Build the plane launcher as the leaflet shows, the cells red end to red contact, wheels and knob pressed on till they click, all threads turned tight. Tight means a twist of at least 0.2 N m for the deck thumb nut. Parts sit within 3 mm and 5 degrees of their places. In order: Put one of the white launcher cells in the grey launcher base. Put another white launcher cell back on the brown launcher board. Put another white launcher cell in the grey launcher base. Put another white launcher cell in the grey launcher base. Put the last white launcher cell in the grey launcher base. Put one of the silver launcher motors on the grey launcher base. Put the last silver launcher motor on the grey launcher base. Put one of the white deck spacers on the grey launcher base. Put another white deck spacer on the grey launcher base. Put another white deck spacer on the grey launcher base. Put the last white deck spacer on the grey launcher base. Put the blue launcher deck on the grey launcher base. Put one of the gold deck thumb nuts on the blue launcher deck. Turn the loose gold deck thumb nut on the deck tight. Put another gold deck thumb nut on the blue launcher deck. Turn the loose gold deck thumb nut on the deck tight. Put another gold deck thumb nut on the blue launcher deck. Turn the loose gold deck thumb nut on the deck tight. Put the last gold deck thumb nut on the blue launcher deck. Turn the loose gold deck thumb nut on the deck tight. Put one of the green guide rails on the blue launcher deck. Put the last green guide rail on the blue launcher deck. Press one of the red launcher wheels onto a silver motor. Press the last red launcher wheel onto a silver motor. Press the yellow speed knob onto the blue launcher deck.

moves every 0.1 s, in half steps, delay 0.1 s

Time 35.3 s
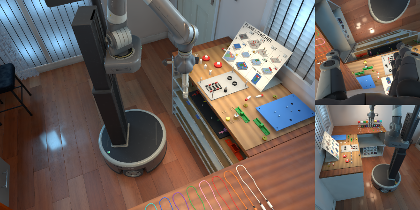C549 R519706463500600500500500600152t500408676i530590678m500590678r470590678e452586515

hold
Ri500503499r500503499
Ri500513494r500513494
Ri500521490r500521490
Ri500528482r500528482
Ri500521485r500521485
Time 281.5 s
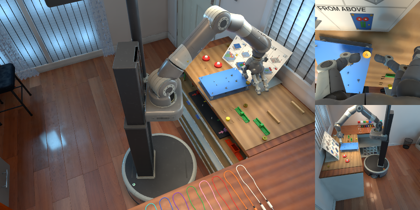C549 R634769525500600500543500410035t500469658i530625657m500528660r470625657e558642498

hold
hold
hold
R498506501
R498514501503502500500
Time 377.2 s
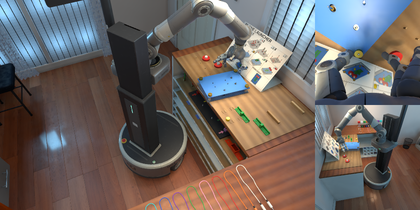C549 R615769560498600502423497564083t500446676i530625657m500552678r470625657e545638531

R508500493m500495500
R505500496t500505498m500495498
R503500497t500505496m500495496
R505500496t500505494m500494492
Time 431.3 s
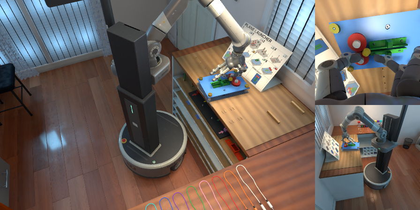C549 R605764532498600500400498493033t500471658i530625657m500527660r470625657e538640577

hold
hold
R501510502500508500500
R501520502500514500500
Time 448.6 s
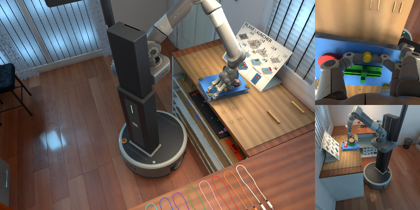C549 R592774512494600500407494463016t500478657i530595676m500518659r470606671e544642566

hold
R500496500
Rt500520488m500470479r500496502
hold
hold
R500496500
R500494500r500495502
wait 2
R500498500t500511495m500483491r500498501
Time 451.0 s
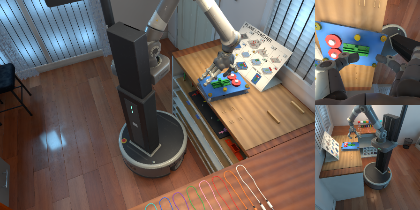C549 R580747515495600500407495463043t500466658i530624657m500532660r470615665e521623567

R491488502r500505496
Rr500505496
Rr500505496
R500500500r500504496
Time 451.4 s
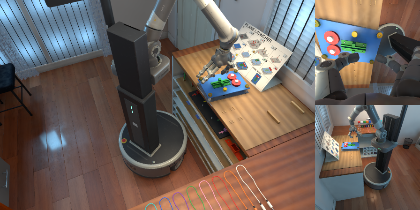C549 R578744516494600500407495463042t500466658i530624657m500532660r470621660e517620566

hold
hold
Rr500501499
hold
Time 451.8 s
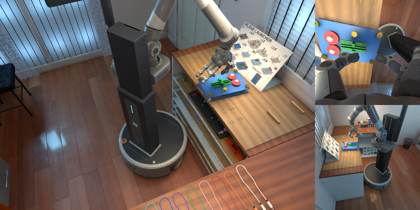C549 R578744516494600500407494463042t500466658i530624657m500532660r470624657e517620566

hold
hold
hold
hold
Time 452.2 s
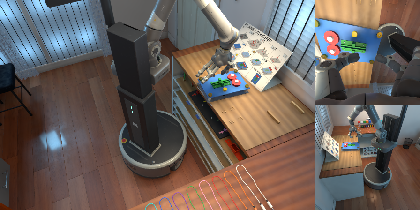C549 R578744516494600500407494463042t500466658i530624657m500532660r470625657e517620566

hold
hold
hold
hold
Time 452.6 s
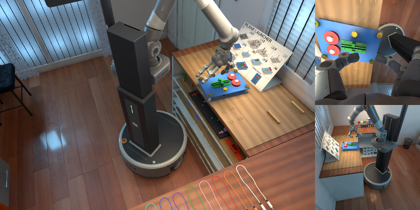C549 R578744516494600500407494463042t500466658i530624657m500532660r470625657e517620566

done
